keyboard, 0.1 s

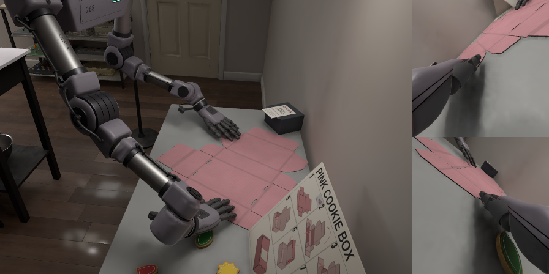R 8 741 615, 14 98 17, 60 -22 77, 32, tips 56 104 75, 30 144 96, 5 156 99, -20 145 96, -44 122 85. L 53 740 1087, 18 97 -14, -77 23 60, 30, tips 55 -104 74, 30 -143 98, 5 -155 100, -20 -145 97, -44 -122 85. Base. Camera 1506, 1 56 83, 100 -2 0

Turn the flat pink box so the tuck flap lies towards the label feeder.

R> x1 index 0 1 -1 L> x2 index 0 -1 -2
